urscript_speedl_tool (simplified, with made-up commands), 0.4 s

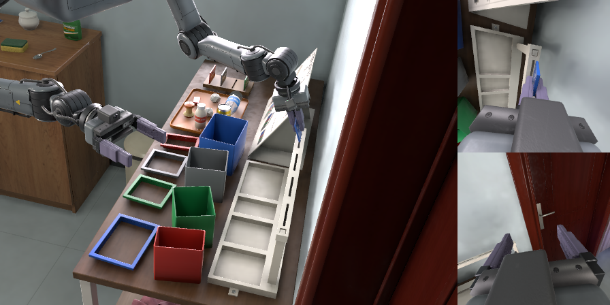R -122 602 816, 83 4 -56, -56 0 -83, 94. L 271 766 1196, 37 93 2, 91 -36 -21, 9. Base. Camera 1797, 5 59 80, 100 -9 0

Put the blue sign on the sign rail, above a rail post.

right: speedl(in_tool([0.000, 0.000, 0.000, 0.00, 0.00, 0.00]), a=5)
right: rq_move(0)
left: speedl(in_tool([-0.004, -0.002, 0.017, 0.00, 0.00, 0.00]), a=5)
left: rq_move(255)
set_base([0.000, 0.000, 0.000])
